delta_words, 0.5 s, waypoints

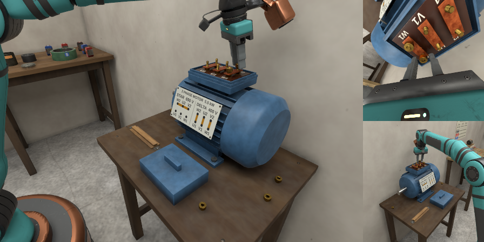R 175 174 632, 24 97 5, -21 0 98, 31. Base. Camera 489, -1 52 86, 100 1 0

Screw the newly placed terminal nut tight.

R right 1 down 1 away 1 tipnear 2 tipleft 10 B500500500
